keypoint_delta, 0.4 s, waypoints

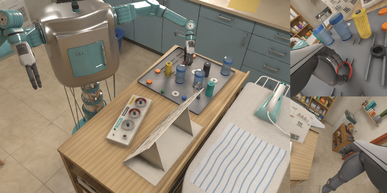R -430 700 792, 0 100 0, 43 0 -90, 96, tips 15 -12 123, 21 106 124, 4 106 125. L 265 1117 1403, -12 99 -9, -20 6 98, 39, tips 15 -21 124, 24 -73 125, 6 -76 125. Base. Camera 1142, 0 72 70, 100 0 0

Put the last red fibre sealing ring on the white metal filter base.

R500500500 L493444490506499487499502517t501492499i499504500m500506499 B500500500
